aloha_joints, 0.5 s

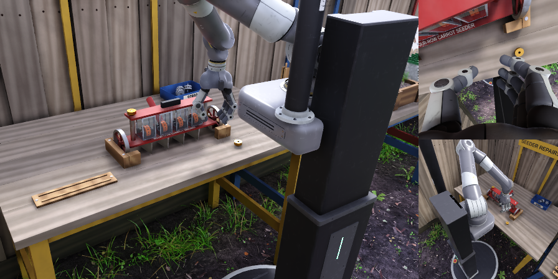R joints -71 57 -67 137 65 61 32, 414 70 146, 0 1 -100, -25 -97 -1, 44, tips 0 -35 176, 30 32 178, 0 33 178, -30 32 178. Torso joints 900. Base. Camera -634 756 719, 74 -48 -47, -52 -85 4
[-1.235, 0.999, -1.167, 2.385, 1.127, 1.060, 0.565, 0.29, 0.000, -0.035, 0.176, 0.030, 0.032, 0.178, 0.000, 0.033, 0.178, -0.030, 0.032, 0.178, 0.900, 0.000, 0.000, 0.000]

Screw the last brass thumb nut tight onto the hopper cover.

[-0.877, 1.046, -0.939, 2.387, 1.382, 0.904, -0.369, 0.29, 0.000, -0.034, 0.176, 0.030, 0.032, 0.178, 0.000, 0.032, 0.178, -0.030, 0.032, 0.178, 0.900, 0.000, 0.000, 0.000]
